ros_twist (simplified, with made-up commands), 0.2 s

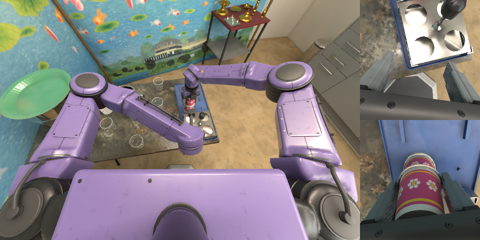R 542 -61 91, 0 0 -100, 28 -96 0, 67. L 320 -56 154, 46 -11 -88, -24 -97 0, 82. Base. Head 0 63. Camera 113 0 697, 45 0 -89, 0 -100 0

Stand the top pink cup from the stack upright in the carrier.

right_twist: {linear: {x: 0.000, y: 0.000, z: 0.040}, angular: {x: 0.00, y: 0.00, z: 0.00}}
right_gripper: {position: 0.066}
left_twist: {linear: {x: 0.000, y: 0.000, z: 0.000}, angular: {x: 0.00, y: 0.00, z: 0.00}}
left_gripper: {position: 0.082}
cmd_vel: {linear: {x: 0.000, y: 0.000}, angular: {z: 0.00}}
head: {pan: 0.00, tilt: 0.00}
